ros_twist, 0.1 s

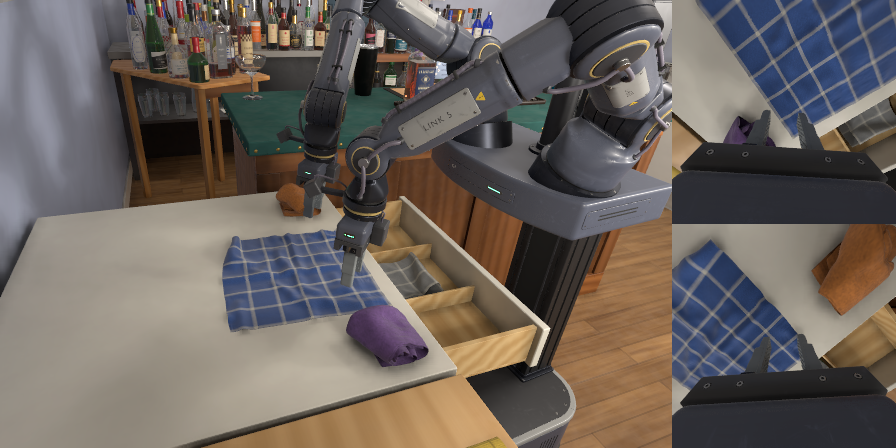R 517 -119 856, 7 -7 -99, -71 -71 0, 37. L 541 130 855, 6 -6 -100, -71 -71 0, 38. Base. Camera 837 680 1301, -37 -79 -49, -91 41 4

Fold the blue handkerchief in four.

right_twist: {linear: {x: 0.061, y: -0.010, z: 0.003}, angular: {x: 0.01, y: -0.03, z: -0.73}}
right_gripper: {position: 0.037}
left_twist: {linear: {x: 0.062, y: -0.004, z: 0.002}, angular: {x: 0.00, y: 0.02, z: -0.73}}
left_gripper: {position: 0.038}
cmd_vel: {linear: {x: 0.000, y: 0.000}, angular: {z: 0.00}}
